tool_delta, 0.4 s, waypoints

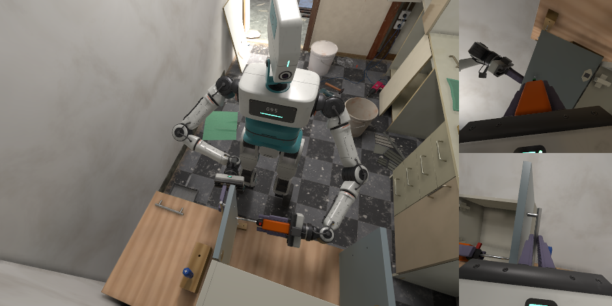R -80 929 355, -17 -23 -96, -99 -1 17, 11. L 72 990 311, -98 -1 21, -19 50 -84, 42. Base. Camera 1187, -5 83 56, 100 6 0

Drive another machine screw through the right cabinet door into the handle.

R498499505500507500489 L500498500500500500490 B500500500
